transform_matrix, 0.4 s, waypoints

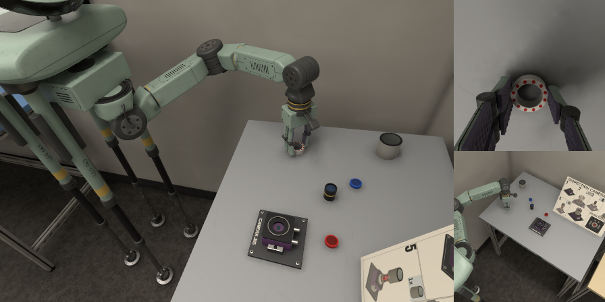R 740 166 28, 0 0 -100, 71 70 0, 43. Base. Camera 877 -461 624, -39 62 -68, 90 42 -14
matrix: -0.704 0.710 0.002 0.740 0.710 0.704 0.000 0.166 -0.002 0.001 -1.000 0.028; gripper: 0.043
base: 0.000 0.000 0.000

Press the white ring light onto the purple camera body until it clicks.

matrix: -0.811 0.585 -0.003 0.680 0.585 0.811 0.000 0.043 0.002 -0.002 -1.000 0.084; gripper: 0.034
